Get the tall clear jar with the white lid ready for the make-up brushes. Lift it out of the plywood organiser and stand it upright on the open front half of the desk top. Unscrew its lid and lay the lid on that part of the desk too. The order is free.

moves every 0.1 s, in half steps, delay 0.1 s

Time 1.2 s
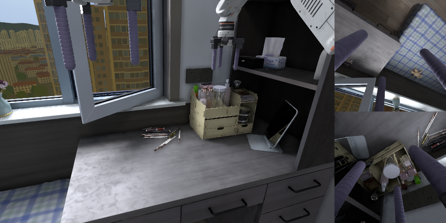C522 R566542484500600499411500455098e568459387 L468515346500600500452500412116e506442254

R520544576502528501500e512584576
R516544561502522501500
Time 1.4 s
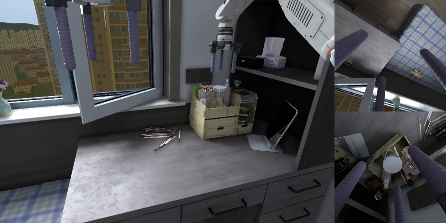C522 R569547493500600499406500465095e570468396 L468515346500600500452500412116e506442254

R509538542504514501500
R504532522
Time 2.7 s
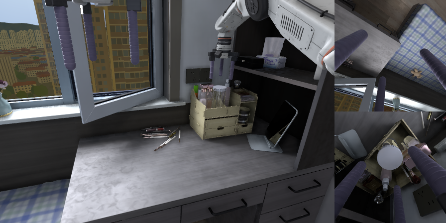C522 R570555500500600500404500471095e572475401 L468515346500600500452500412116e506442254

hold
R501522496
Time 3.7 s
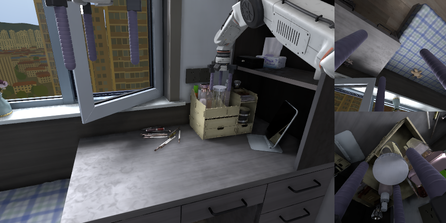C522 R570570499500600500404500471086e570480404 L468515346500600500452500412116e506442254

R499496496500500500471
hold
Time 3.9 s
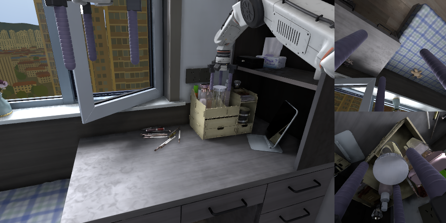C522 R570570499500600500404500471070e570480404 L468514346500600500452500412116e506442254

hold
hold
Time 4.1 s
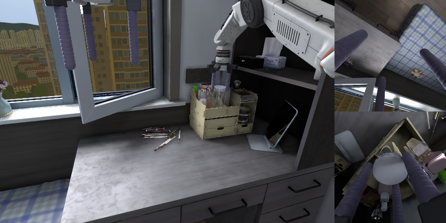C522 R570570499500600500404500471068e570480404 L468515346500600500452500412116e506442254

hold
hold
R501476496 L502512501505494497500
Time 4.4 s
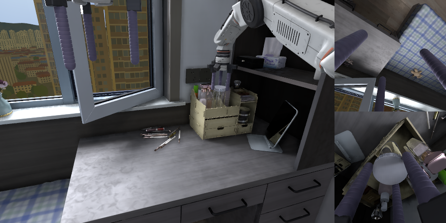C522 R570570499500600500404500471068e570480404 L468515346500600500452500412116e506442254

R501454496e499494496 L503528505512486495500
R499430496502504501500e502488494 L502540507516480494500
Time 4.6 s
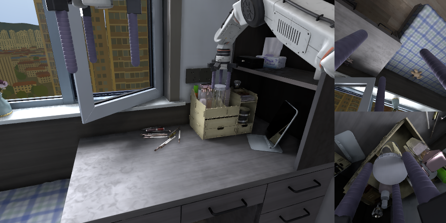C522 R570565500500600500404500471068e570478403 L468518347502600504457504410116e506442253

R500418492500510500500e507484491 L500546508519478493500
R497420474500520500500 L502550509519476491500
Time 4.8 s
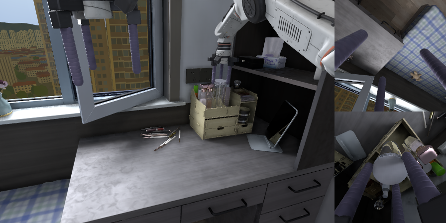C522 R570556499500600500403500475068e570475401 L468523348504599511465511407116e505442252

R493436457500530500500 L503548511520476489500
R489462435500536500500 L501548511518476488500
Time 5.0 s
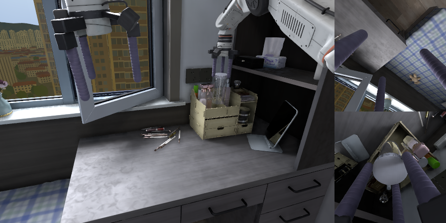C522 R569549495499600501401500486068e569469396 L468529350507598518475519405116e503442250

R483484418498536499500 L501548511518476486497
R479496413499534498500 L501548511518476486500
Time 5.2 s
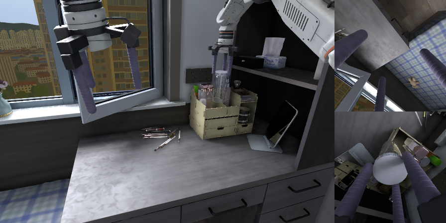C522 R567548486499600501400499500068e565462389 L468535351509596525485526405115e501442249

R475500412498534499500e447468437 L501548511516476486500
R470506415498536499500 L503548513517478484500
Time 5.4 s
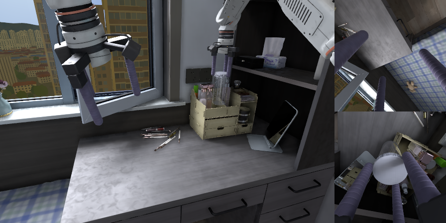C522 R564548477500600501401500513068e559458381 L468540353512594532495533406113e498443248

R465510417498536499500 L503550513517478484500
R458514422498536499500 L501550511517478484500
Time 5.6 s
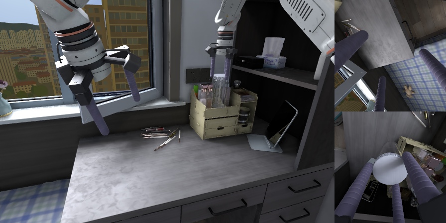C522 R561549468500600500404500527068e553455374 L468546355515591539505539408113e494445248

R452516426500536500500 L503548511517478482500
R444522432500536500500e448506450 L503546511517478482500
